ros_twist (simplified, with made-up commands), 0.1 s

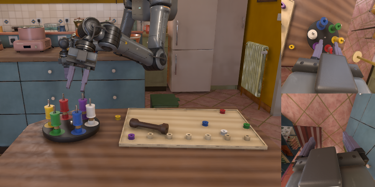R 497 -261 838, 0 0 -100, 0 -100 0, 94. L 467 599 1004, 32 42 -85, 95 -18 26, 35. Base. Camera 484 1438 1247, -26 -91 -31, -96 28 -1

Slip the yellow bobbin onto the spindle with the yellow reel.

right_twist: {linear: {x: 0.000, y: 0.000, z: 0.000}, angular: {x: 0.00, y: 0.00, z: 0.00}}
right_gripper: {position: 0.094}
left_twist: {linear: {x: -0.093, y: -0.017, z: -0.020}, angular: {x: -0.44, y: -0.09, z: 0.61}}
left_gripper: {position: 0.035}
cmd_vel: {linear: {x: 0.000, y: 0.000}, angular: {z: 0.00}}
